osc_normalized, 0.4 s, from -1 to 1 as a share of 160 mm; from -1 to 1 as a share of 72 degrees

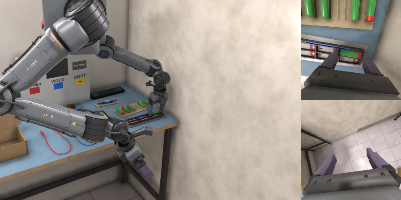R 218 -316 203, 53 11 -84, 16 -99 -3, 94. L 448 366 31, -6 16 -99, 94 35 0, 72. Base. Camera -37 -1276 969, 24 86 -45, 97 -24 6

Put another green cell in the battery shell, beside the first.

[0.000, 0.000, 0.000, 0.000, 0.000, 0.000, -1.00, -0.001, 0.000, 0.068, 0.001, -0.007, 0.014, -0.74, 0.000, 0.000, 0.000]
